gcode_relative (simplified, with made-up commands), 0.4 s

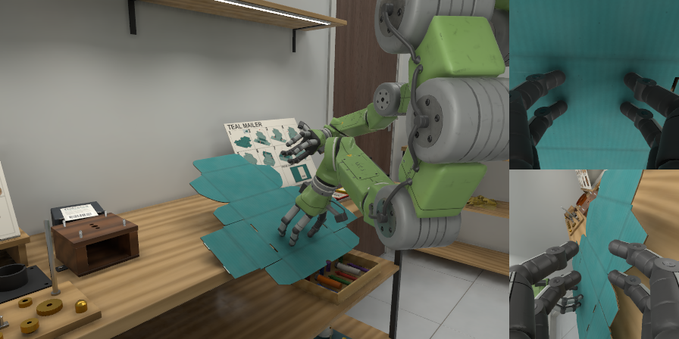R 636 -201 185, 12 96 -23, 67 -25 -70, 30, tips 18 -23 146, 18 23 147, -18 23 146, -18 -23 147. L 439 12 18, 48 0 -88, -1 100 -1, 59, tips 18 38 147, 18 -37 147, -18 -38 147, -18 38 147. Base. Camera -120 741 377, 68 -70 -20, -72 -70 -1

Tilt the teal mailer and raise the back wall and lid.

T1 G91 G1 X0.0 Y0.0 Z0.0 A0.0 B0.0 C0.0 S29.6
T2 G91 G1 X-1.8 Y0.2 Z-0.4 A-0.2 B-9.7 C-0.1 S61.7
T2 M100 (index) 0.0 -0.9 -0.5
T2 M100 (ring) 0.0 -1.0 0.0
